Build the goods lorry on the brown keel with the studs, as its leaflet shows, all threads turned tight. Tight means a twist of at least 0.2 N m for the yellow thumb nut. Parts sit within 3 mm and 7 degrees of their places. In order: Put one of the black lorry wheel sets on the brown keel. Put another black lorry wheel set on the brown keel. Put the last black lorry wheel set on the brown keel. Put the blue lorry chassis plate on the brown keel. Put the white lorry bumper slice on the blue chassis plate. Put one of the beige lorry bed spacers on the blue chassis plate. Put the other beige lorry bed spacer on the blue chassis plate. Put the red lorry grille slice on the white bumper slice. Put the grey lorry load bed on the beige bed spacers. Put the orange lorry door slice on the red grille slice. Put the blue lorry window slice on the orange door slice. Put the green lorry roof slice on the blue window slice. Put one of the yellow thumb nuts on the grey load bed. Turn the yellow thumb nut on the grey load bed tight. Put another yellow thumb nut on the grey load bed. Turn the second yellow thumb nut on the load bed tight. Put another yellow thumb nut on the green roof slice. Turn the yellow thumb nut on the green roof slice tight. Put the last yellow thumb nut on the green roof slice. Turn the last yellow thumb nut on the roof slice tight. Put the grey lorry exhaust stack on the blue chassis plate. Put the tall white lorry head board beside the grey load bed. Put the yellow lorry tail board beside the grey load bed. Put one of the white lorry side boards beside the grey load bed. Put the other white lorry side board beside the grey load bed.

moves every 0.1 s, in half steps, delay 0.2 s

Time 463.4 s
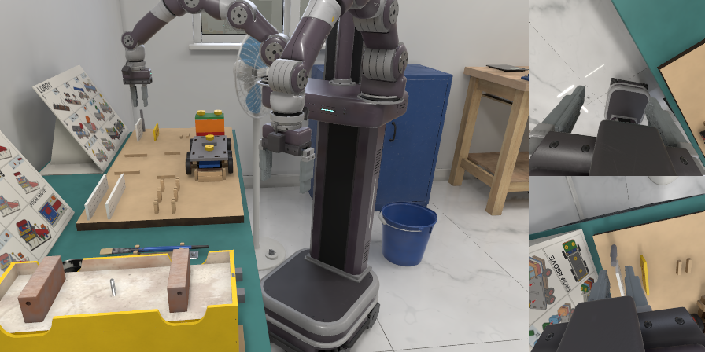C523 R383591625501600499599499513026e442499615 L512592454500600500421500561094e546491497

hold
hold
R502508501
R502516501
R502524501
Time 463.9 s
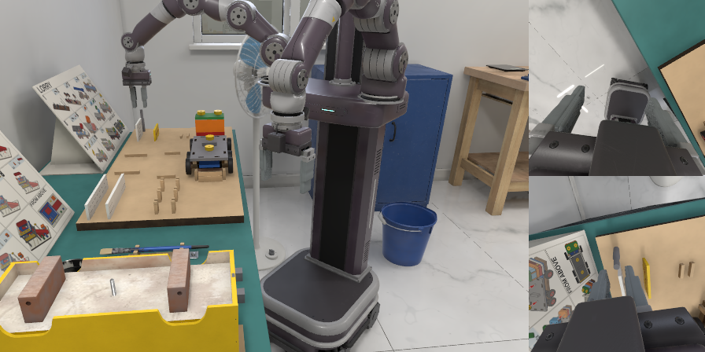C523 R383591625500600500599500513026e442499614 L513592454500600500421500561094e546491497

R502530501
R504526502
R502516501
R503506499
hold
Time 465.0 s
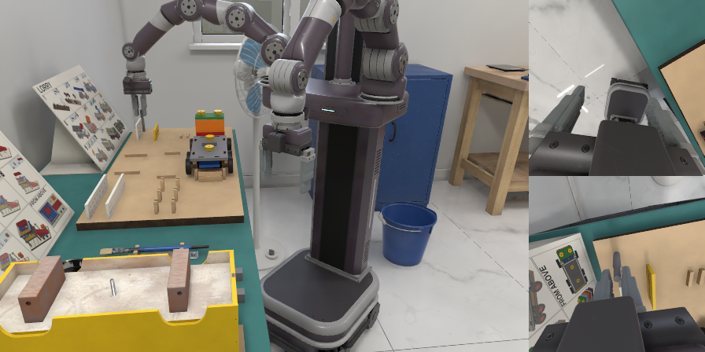C523 R383599625500600500599500513009e440503615 L513592454500600500421500561094e546491497

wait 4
R504496500
hold
hold
hold
R503482499
R506462496
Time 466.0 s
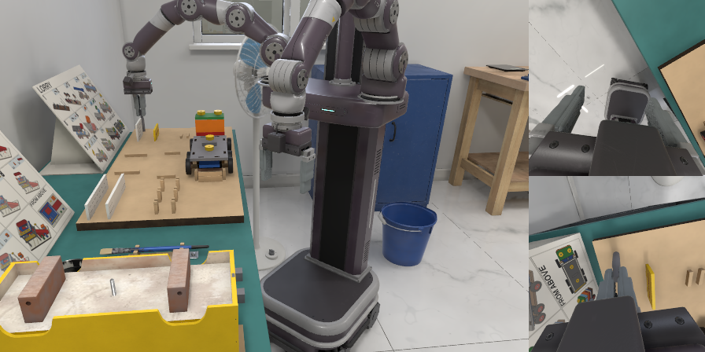C523 R383599625500600500599500513009e440503615 L513592454500600500421500561094e546491497

R526446481
R547438465
R563440450500500500500
R574450440
R581456436
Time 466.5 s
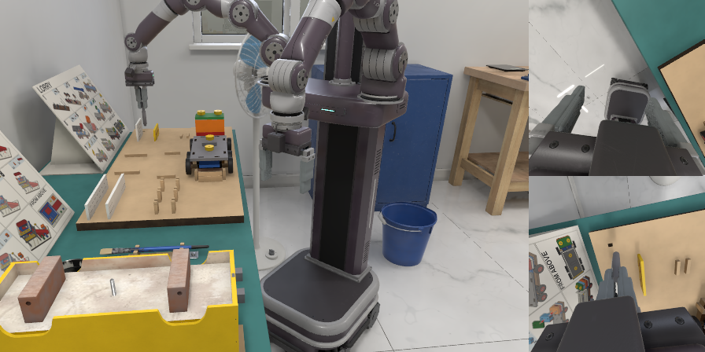C523 R388589621499600500599501513009e445493612 L513592454500600500421500561094e546491497

R583458435
R583460435
R582460433
R582460433
R584460433
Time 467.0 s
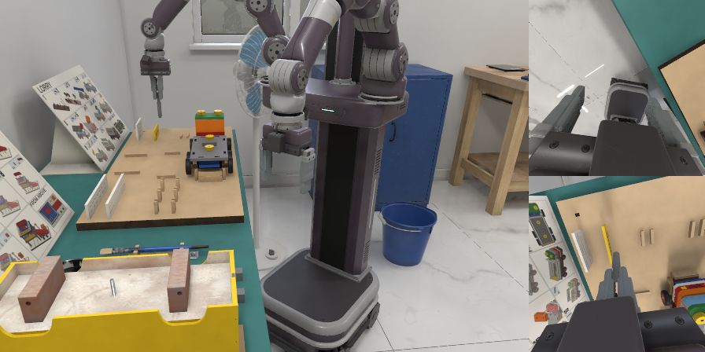C523 R408578604499600501599501513009e462476603 L513592454500600500421500561094e546491497

R583460435
R583460435
R581460434
R582460433
R584460433
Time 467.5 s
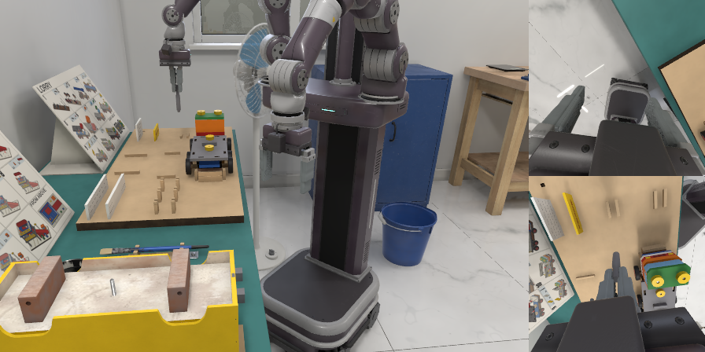C523 R429568586499600501599501513009e482466597 L513592454500600500421500561094e546491497

R583466435
R578484437
R571504443497502496500
R546522462
R521530483
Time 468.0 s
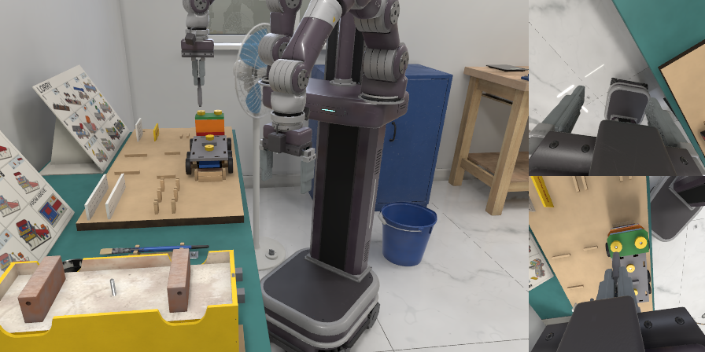C523 R450559568499600501599501513009e499461597 L513592454500600500421500561094e546491497

R506520496
R502506501
hold
hold
hold
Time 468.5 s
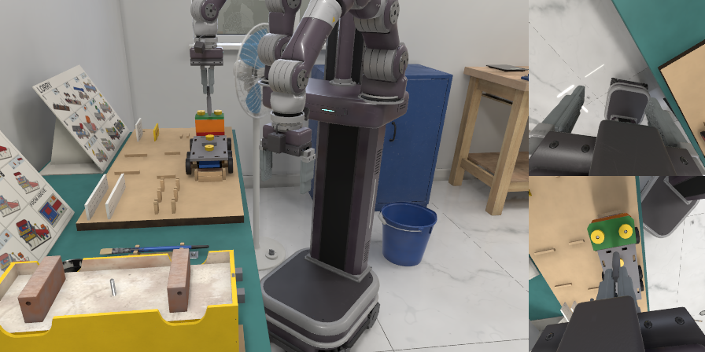C523 R456564563500600500599500512009e498462595 L513592454500600500421500561094e546491497

hold
hold
hold
R501500503
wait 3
R501510503
R501522503
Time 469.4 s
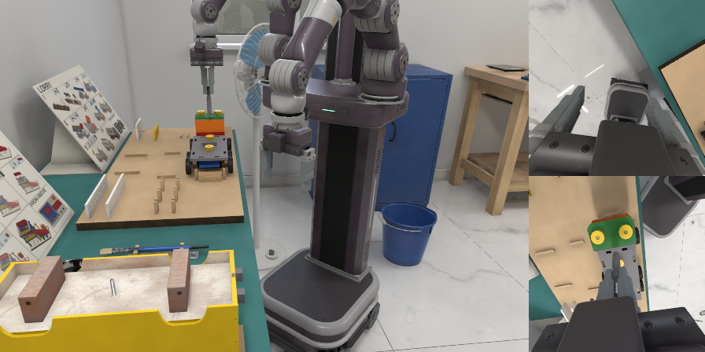C523 R456565563500600500599500512009e498462595 L513592454500600500421500561094e546491497

R499536502e476506480
R499544502e472508476
R501548503e472514476
R503548504e473518477
R502546501e472518476
